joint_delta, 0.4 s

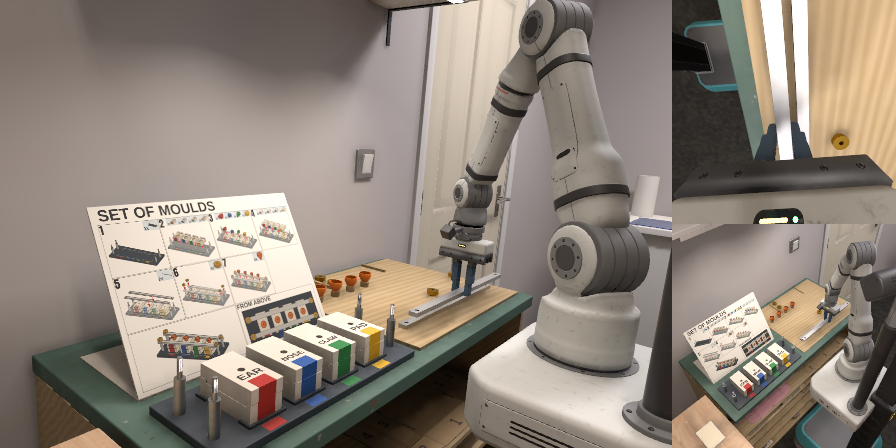R joints 32 19 134 0 26 -124, 371 -196 942, 1 0 -100, 100 2 1, 19. Torso joints 545. Base. Camera -123 848 1286, 64 -75 -18, -75 -66 6

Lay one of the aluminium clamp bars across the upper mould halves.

R339419490499592662491 B500500500
